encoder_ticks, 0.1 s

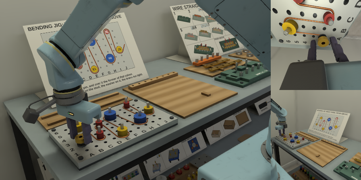R joints -81 45 -45 100 23 61 72, 389 408 48, 0 0 -100, -94 -34 0, 35. Torso joints 458. Camera -156 589 368, 78 -51 -37, -57 -82 -6
1129,2564,1534,3185,2312,2737,2872,35,458

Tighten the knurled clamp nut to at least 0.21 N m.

1174,2538,1621,3173,2241,2712,2651,35,458
